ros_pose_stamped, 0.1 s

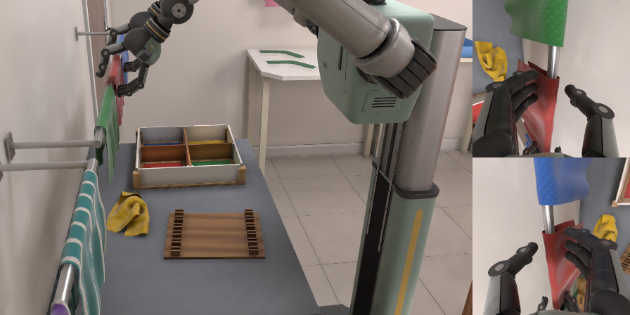R 675 -201 430, 69 1 -72, -72 0 -69, 44, tips 0 -32 145, 23 30 146, 0 30 147, -23 30 147. L 681 -12 425, 68 1 -73, 73 -1 68, 44, tips 0 32 145, 23 -30 147, 0 -30 147, -23 -30 147. Base. Camera 571 1188 800, -15 -89 -44, -99 15 3
right_pose: {position: {x: 0.6751, y: -0.2010, z: 0.4301}, orientation: {x: -0.658, y: 0.655, z: -0.259, w: 0.266}}
right_gripper: {position: 0.0439}
right_thumb: {thumb_x: 0.0000, thumb_y: -0.0315, thumb_z: 0.1448}
right_index: {index_x: 0.0230, index_y: 0.0301, index_z: 0.1464}
right_middle: {middle_x: 0.0000, middle_y: 0.0301, middle_z: 0.1467}
right_ring: {ring_x: -0.0230, ring_y: 0.0302, ring_z: 0.1466}
left_pose: {position: {x: 0.6807, y: -0.0123, z: 0.4253}, orientation: {x: 0.660, y: 0.657, z: 0.262, w: 0.253}}
left_gripper: {position: 0.0439}
left_thumb: {thumb_x: 0.0000, thumb_y: 0.0319, thumb_z: 0.1450}
left_index: {index_x: 0.0230, index_y: -0.0297, index_z: 0.1466}
left_middle: {middle_x: 0.0000, middle_y: -0.0297, middle_z: 0.1466}
left_ring: {ring_x: -0.0230, ring_y: -0.0297, ring_z: 0.1466}
base: {forward: 0.0000, left: 0.0000, turn_left: 0.000}

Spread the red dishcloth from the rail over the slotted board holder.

right_pose: {position: {x: 0.6785, y: -0.2021, z: 0.4271}, orientation: {x: -0.659, y: 0.657, z: -0.255, w: 0.262}}
right_gripper: {position: 0.0441}
right_thumb: {thumb_x: 0.0000, thumb_y: -0.0317, thumb_z: 0.1448}
right_index: {index_x: 0.0230, index_y: 0.0302, index_z: 0.1463}
right_middle: {middle_x: 0.0000, middle_y: 0.0302, middle_z: 0.1466}
right_ring: {ring_x: -0.0230, ring_y: 0.0303, ring_z: 0.1465}
left_pose: {position: {x: 0.6837, y: -0.0133, z: 0.4219}, orientation: {x: 0.660, y: 0.659, z: 0.257, w: 0.252}}
left_gripper: {position: 0.0437}
left_thumb: {thumb_x: 0.0000, thumb_y: 0.0321, thumb_z: 0.1451}
left_index: {index_x: 0.0230, index_y: -0.0300, index_z: 0.1470}
left_middle: {middle_x: 0.0000, middle_y: -0.0300, middle_z: 0.1470}
left_ring: {ring_x: -0.0230, ring_y: -0.0300, ring_z: 0.1470}
base: {forward: -0.0002, left: -0.0001, turn_left: 0.000}
